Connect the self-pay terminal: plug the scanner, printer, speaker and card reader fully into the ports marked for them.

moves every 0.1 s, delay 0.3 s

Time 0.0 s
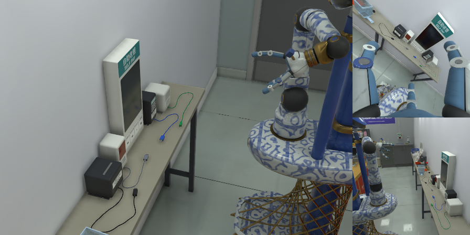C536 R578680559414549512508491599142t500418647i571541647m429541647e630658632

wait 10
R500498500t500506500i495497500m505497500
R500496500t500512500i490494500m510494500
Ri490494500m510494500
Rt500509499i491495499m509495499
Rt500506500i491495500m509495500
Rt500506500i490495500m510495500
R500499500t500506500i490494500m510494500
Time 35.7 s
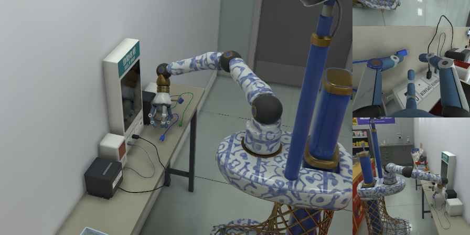C536 R486787636492578437422456455040t500472647i524514647m476514646e563714648

R506509506494515493500
R505507505495512495500
R504505503497508496500
R502502501
R501501500499501499500
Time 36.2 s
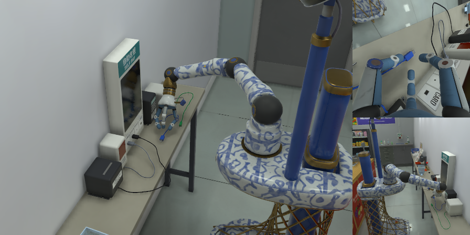C536 R489792639483571432409463484040t500472647i524514647m476514646e569722650

hold
R500500500500500500500
hold
hold
R496502492t500505500i496498500m504498500
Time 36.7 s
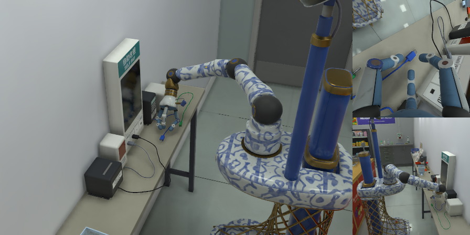C536 R490793639483571431407465488040t500472647i524514647m476514646e570722650

R493505485500501500500i495498500
R492508485t500505500m504498500
R495510489t500502499i498499499
R497512493t500505498i494496498m506496498
R499512496t500504500i496498500m504498500
R500509499t500508501i492496501m508496501
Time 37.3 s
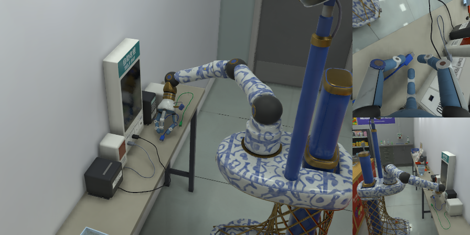C536 R487796634482571431407465488030t500478647i520512647m480512646e569723650

R500505500t500499500i499500500m501500500
Rt500504498i494497497m506496497
Rt500506495i491494493m511492492
Rt500508496i490494494m512491493
Rt500509496i492495495m511491494
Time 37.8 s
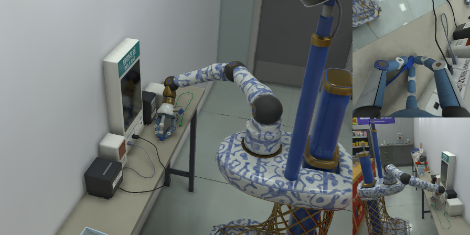C536 R486800633482571431407465488019t500482646i514508646m485510646e568725649

R500497500t500506498i500500501m504492497
R500493500t500503500i506503504m498494500
R500490500t500504499i505503504m500492499
R500490500t500504499i504502502m500493499
R500494500t500504498
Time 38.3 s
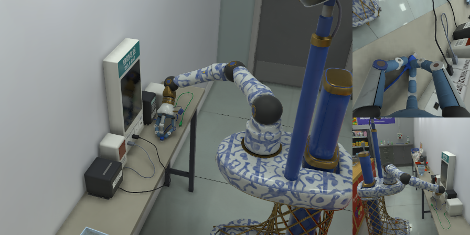C536 R486799633482571432407465488011t500483646i506504642m488510645e568725649

Rm503495498
hold
hold
R499498501500506500500
R498497501500512500500
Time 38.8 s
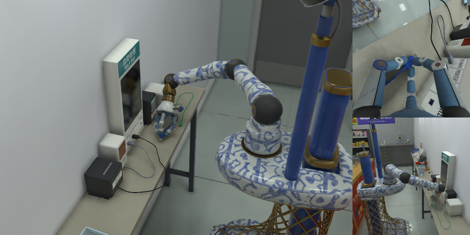C536 R486796633482571432407465488015t500482646i510506644m485508646e569723650

R497496501500515500500
R496497501499517500500
R496497501499519500500e525496503
R496497501499519501500i499500499m504495497
R495499502500519501500i500501500m503495498
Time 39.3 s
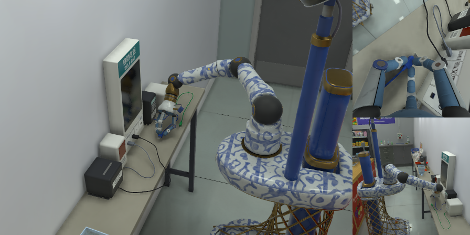C536 R484795633469570436407465507015t500482646i510506644m485508646e576720651

R495503502500519500500
R495504501499518500500i500499500m504495497
R495505501499518500500i500500501m503495498
R495505502500517500500
R496506501500514500500i499500500m504495498
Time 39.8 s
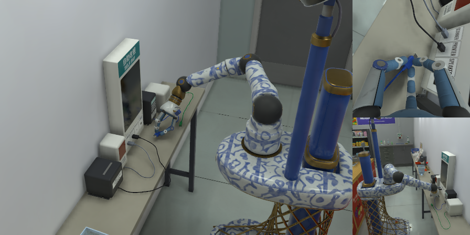C536 R481795635448569450415465539015t500482646i510506643m485509646e586717652

R497508500500510500500i500500499
R499510500500506500500t500503499m503496498
R500506500t500501499i501500500m501499499
R501501501t500499500m499500500
Rt500498500i502501501m498500500
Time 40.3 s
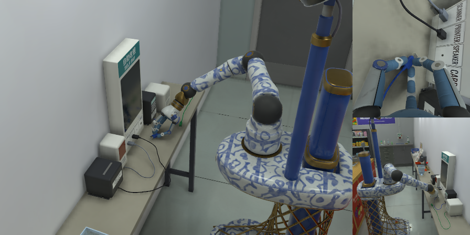C536 R479799635438569462426465557015t500482646i510506643m485509646e587714651

R501498501t500498500i502502501m498500500
R503493502t500497500i503502501m497501500
R505488503t500496500i504502501m496502500
R509484505t500497500m497501500
R513483508i505503501m498501500
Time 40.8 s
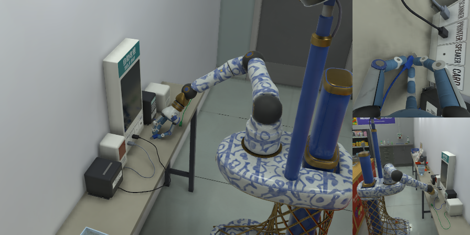C536 R480798636438569463426465557020t500480646i512507644m483510646e588714651

R514484509i505503501
R512488507i505503501m499501500
R507493504t500499501
Ri502501501
hold
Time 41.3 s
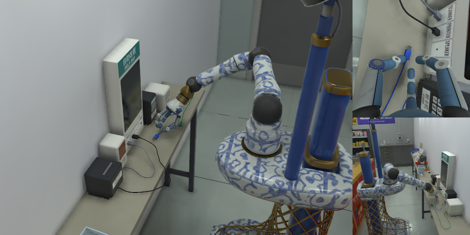C536 R486790640438569463426465557029t500477646i518511646m480511646e595708650

hold
Ri501500500
hold
Rt500497500i503502500m497501500
R501498500502498500500t500496500i504502500m496502500
R502497500506496499500
R503495499511492497500
R503493499515488496500
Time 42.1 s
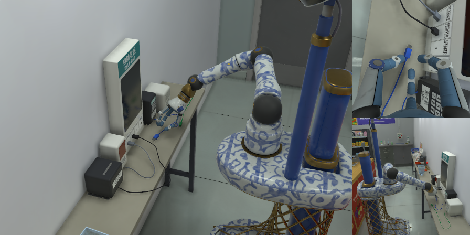C536 R487790640439570463425464556036t500474647i522513646m478513646e595708650

R503492498521483495500
R503492498526478493500
R502492498530473491500e465456482
R502493498532470489500e458451473
R503493498532468488500e452450465
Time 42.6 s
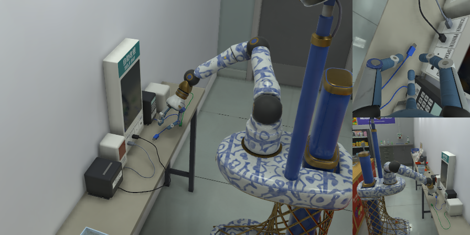C536 R489787639453584474412458522040t500472647i524514647m476514646e586691646

R503493498532466488500
R502493498531465487500
R502494498531465485500
R502496498530465484500
R502497498530464483500e467488470
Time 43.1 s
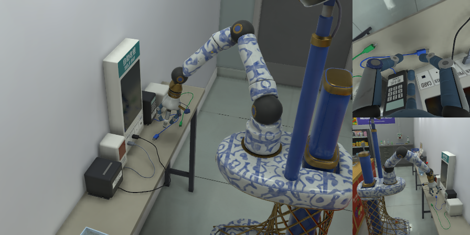C536 R490784639478597508415485449040t500472647i524514647m476514646e564669630

R502497498530464482500
R502498498530464482500e473502482
R502499498529464481500
R502500499529464480500
R502501499530464480500
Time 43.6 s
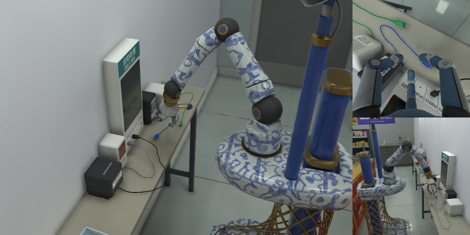C536 R491782639488586549467543416040t500472647i524514647m476514646e548663615

R502501499531464480500
R502502499531465480500
R502502500531465480500
R501502501532465480500
R501502501532466480500
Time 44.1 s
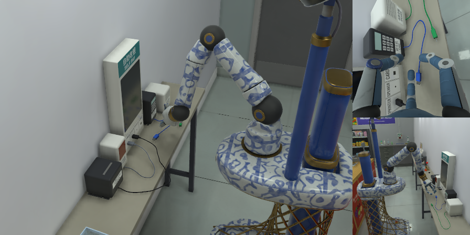C536 R492781639472557577538580454040t500472647i524514647m476514646e533669607

R501503501533466481500
R501504502533465482500
R501504503532464483500
R500503503532464484500
R499504503532464485500
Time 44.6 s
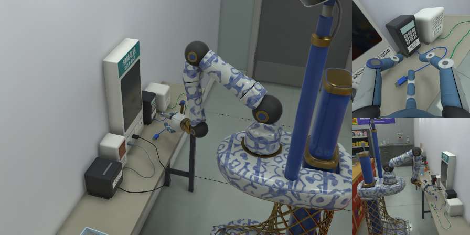C536 R491782640437527573569563536040t500472647i524514647m476514646e519685603

R498504504532463486500
R498504504531463487500e486538492
R498504504529462488500e494528502
R496504504528461488500e507510519
R497505506526461488500e516493529
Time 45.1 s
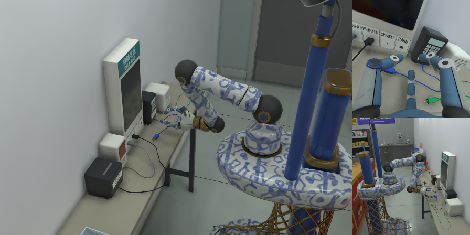C536 R490784640406518531532506595040t500472647i524514647m476514646e511703600

R496505506525460488500e520482530
R495505506523459488500e521478526
R495504506521458487500e513485514
R494505505520459487500
R492506504517462487500
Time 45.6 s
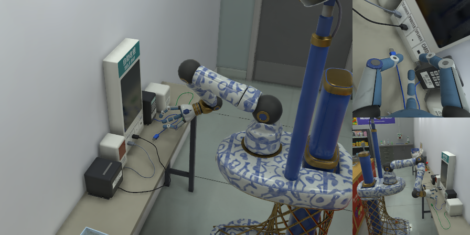C536 R488787640411536473459461583040t500472647i524514647m476514646e518701612

R492506502514466487500
R493506502510472488500
R493505501507479491500
R495505501505486494500
R497504501503492496500
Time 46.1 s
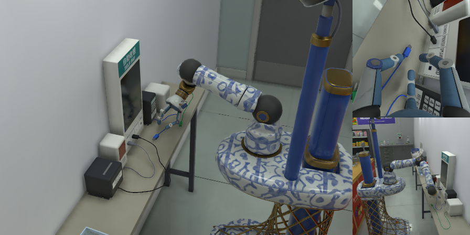C536 R486791642453565440412460525040t500472647i524514647m476514646e516705611

R498502500501496498500
hold
hold
hold
hold
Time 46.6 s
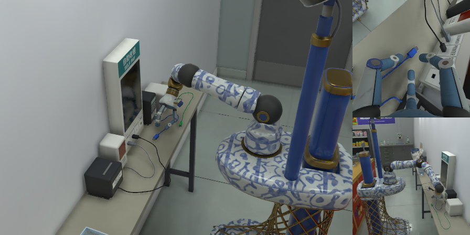C536 R485793642467571437407465510040t500472647i524514647m476514646e516709611

R495501491t500505500i496498500m504498500
R491504483
R489507481t500505500i496498500
R491509485t500503500i496498500m504498500
R495511490t500504499i496498499m504498499
R498512495t500502500i498499500m501499500
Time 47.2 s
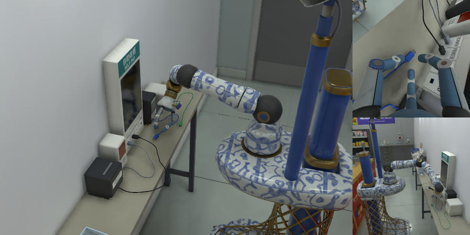C536 R482795637467571437407465510032t500476647i521512647m479512646e513708607

R499510498t500505500i495497500m504497500
R500506500i492496501m508495501
Rt500505500i496498500
Rt500501500i495497500m499500500
R500500500t500504498i497498498m503497497
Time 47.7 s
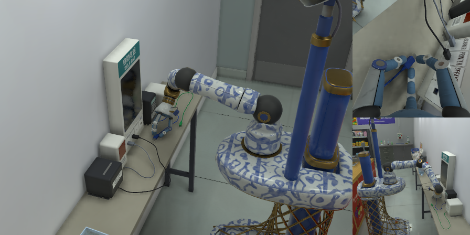C536 R480800634467570437407465510021t500482647i516509647m483510647e512711606

Rt500508496i492495495m508493494
R500497500t500512494i488493492m514490491
R500493500m514490492
R500490500e499495496
R500490500i498499499m510487493e499495496
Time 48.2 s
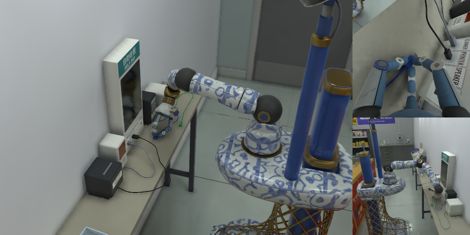C536 R480800634467570437407465510011t500484646i506504643m487510646e512711606

R500494500e499498497
Ri499500500
hold
Rm510486493
hold
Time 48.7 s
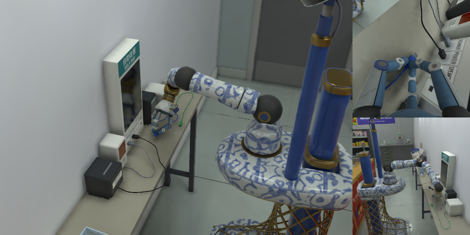C536 R480796634467571438407465510007t500484646i502501640m488511646e512709604

Rm509485493
R500498500500501500500
R501493500500506501500
R501488501500512501500
R501487501499516501500m509485492
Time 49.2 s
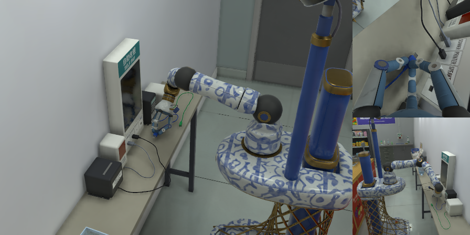C536 R480796634466571438407465511007t500484646i502501640m487510646e512709604

R500490501499518500500
R500494501499519500500
R501496502499519500500
R501497502499519501500i500501500m509484492
R500498501499520501500
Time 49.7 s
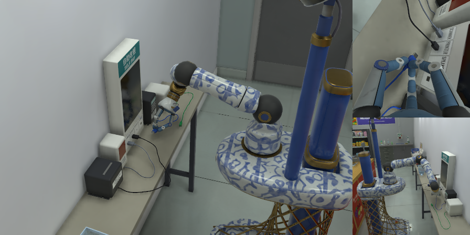C536 R480791635449570449414464537007t500484646i502501640m487509646e512700600

R500498501499520501500i499499499m509485492e499489488
R501498501499519500500
R501498501499519500500
R500498501499519501500
R500498501499520501500
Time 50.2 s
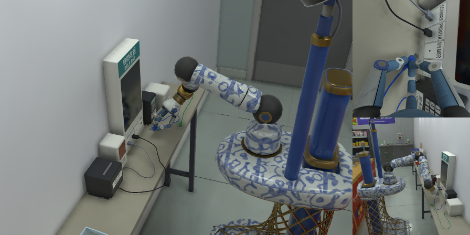C536 R480790636434568469433465565007t500484646i501501640m487509646e512693595

R500498502499520500500
R500498501499519500500e499491483
R500497501499519501500
R499498501499520501500
R498498501499520501500
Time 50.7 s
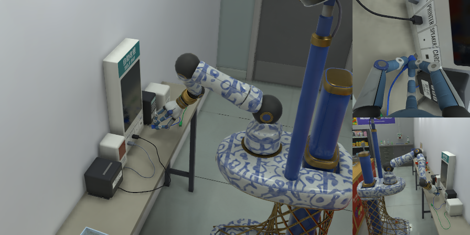C536 R479789638426567493461466585006t500484646i501500639m487509646e513686589

R493499502500519500500
R487500504500518500500e498496479
R484501504499515500500e497501481
R485501504499511501500e498501487
R490501503500507501500
